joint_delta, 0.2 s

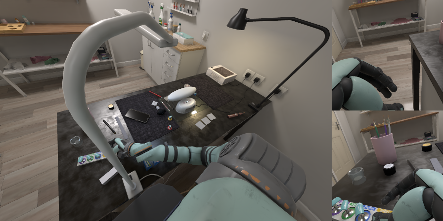R joints 15 27 -41 115 5 -45 114, 445 -17 32, 25 82 -52, 96 -29 0, 6, tips 13 27 104, 13 55 105, 5 37 61. L joints 5 23 26 127 86 -103 57, 418 312 117, 10 -56 -82, -99 -17 0, 17, tips 13 -24 104, 20 -54 105, 6 -54 106. Torso joints 208. Base. Head -40 41. Camera 143 -54 578, 46 -49 -74, -64 -76 11

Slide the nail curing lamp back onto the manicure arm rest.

R497529502526513493513502t500498500i500499500m499500501 L500500500500500500500501t500500500m500499499 B500500500 E501500
